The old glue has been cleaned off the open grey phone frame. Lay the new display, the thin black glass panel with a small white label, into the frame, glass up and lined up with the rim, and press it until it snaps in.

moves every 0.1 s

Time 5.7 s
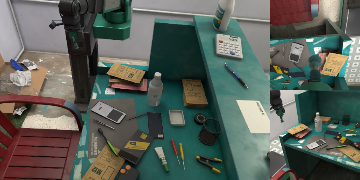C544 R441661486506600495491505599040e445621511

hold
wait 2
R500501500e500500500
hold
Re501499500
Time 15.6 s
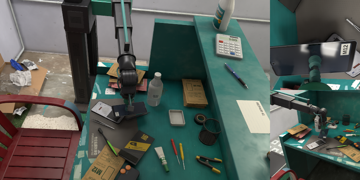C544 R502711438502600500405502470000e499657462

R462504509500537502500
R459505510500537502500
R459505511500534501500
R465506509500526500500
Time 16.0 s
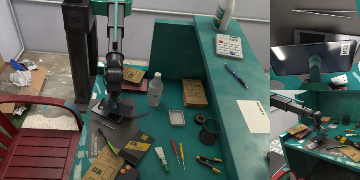C544 R486713443500600500402500522000e485659467

R475505506500516500500
R486503503
R495501501500502500500
hold
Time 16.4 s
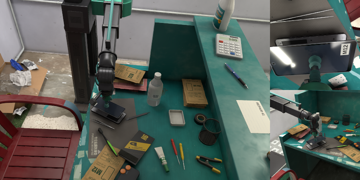C544 R479715445500600500407500535000e479660469

hold
R501505501500500500500
R501510502
R501515502
R501515501
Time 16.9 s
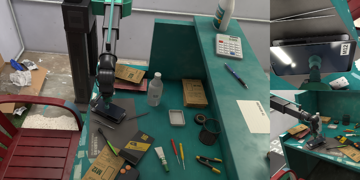C544 R479718445500600500407500536000e479663469

R501513500
R501510500
R500507500
R500505500
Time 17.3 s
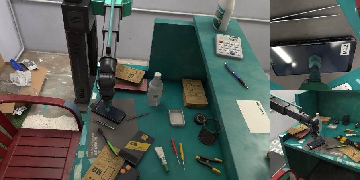C544 R479723445500600500407500536000e480667469

R500504500
R500503500
hold
hold
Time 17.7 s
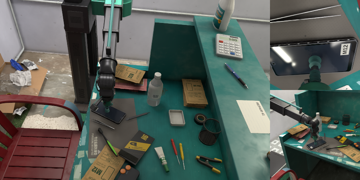C544 R479724445500600500407500535000e479668469

hold
R500503500
R500505500
R500508500
R500511500
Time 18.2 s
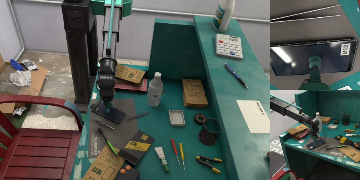C544 R479725445500600500407500536000e479669469

R500513500
R500514500
R500513500
R500513500
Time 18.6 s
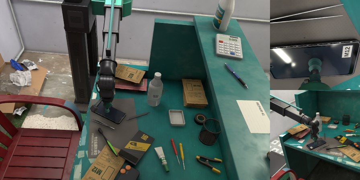C544 R479726445500600500407500536000e479670469

hold
hold
R500505500
R501501500
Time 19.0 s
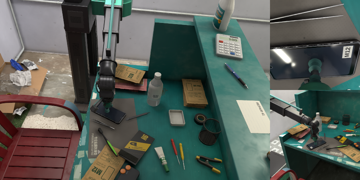C544 R479727445500600500407500536000e479671469

R501497500
R500495500
R500495500
hold
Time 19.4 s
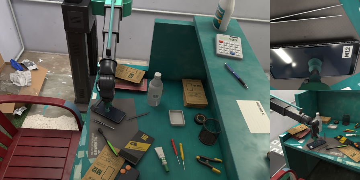C544 R479725445500600500407500535000e479669469

hold
hold
R500502500
R500504500
hold
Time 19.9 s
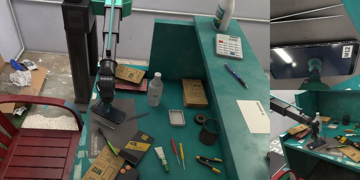C544 R479726445500600500407500535000e480670469

R500501500500501500530
hold
R500501500500500500500
hold
